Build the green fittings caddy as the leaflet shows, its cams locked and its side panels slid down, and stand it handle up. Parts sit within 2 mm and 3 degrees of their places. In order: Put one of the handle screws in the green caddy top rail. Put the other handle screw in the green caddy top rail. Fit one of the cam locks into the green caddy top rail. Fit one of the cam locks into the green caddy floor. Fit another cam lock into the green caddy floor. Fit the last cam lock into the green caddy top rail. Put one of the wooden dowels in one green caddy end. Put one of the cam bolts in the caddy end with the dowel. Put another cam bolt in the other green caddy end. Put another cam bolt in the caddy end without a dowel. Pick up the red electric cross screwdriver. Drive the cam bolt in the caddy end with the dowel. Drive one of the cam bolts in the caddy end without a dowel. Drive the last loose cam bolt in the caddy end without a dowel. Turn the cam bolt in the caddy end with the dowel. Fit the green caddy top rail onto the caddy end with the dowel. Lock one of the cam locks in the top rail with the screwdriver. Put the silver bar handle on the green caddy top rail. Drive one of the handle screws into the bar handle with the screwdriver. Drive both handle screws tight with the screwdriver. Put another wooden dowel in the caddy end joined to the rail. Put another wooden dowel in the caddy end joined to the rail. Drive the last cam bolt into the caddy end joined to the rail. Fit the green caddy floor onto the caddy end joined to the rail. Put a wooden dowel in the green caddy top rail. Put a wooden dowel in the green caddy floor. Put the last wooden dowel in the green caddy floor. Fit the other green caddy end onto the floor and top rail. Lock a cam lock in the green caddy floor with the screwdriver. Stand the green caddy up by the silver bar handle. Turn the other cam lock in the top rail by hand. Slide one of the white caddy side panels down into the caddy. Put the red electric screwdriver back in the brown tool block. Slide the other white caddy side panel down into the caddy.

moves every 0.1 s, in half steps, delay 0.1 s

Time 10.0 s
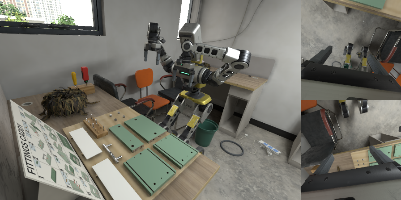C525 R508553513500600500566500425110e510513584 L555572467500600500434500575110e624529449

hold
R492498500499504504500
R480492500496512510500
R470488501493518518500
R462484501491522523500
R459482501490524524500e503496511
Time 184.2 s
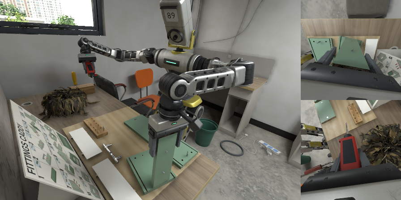C525 R405573501529583452414501449042e445553566 L519588342500600500413500451086e582530377

hold
L500506500
L500514500
L500518500
L500516500
L500516500
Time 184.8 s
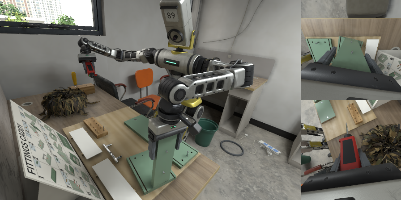C525 R405573501529583452414501449042e445553566 L518591341500600500413500451086e582531377

L500516500
L500514500
L503522500
L503528500
L503534500
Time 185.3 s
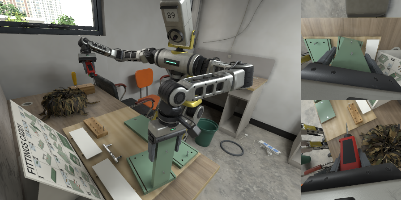C525 R405573502529583452414501449042e445553566 L518592342499600499413499451086e582532376

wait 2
L503536500
L503540500
L503544500
L501548499
L501550499
hold
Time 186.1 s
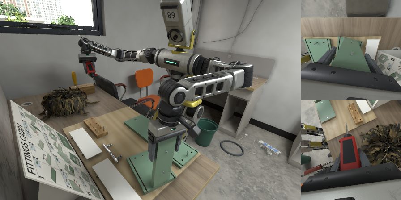C525 R406573502529583452414501449042e445553566 L518592342499600499413499452086e581533376

L503550500
hold
L503552497
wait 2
L503550500
L507552501
L511552503
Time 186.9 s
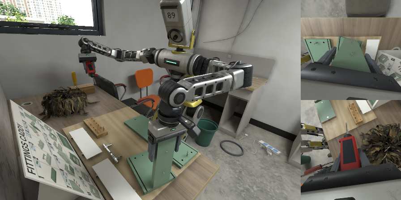C525 R406573502529583452414501449042e445553566 L518593342499600499413499452086e581533376

hold
L507552501
L500552497
L493552493
hold
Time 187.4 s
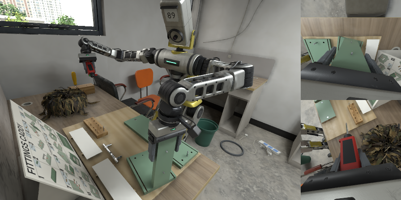C525 R406573502529583452414501449042e445553566 L518593342499600499413499452086e581533376

hold
L506552500
L513552504
L513552504
L508552503
